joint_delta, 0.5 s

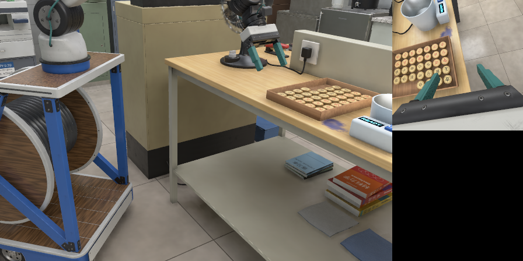R joints -2 37 93 126 -33 -91, 983 -105 923, 46 -42 -78, -70 -71 -2, 88. Camera 986 -1183 1185, -19 89 -42, 98 22 2

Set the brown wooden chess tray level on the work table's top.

R499455526527485473522
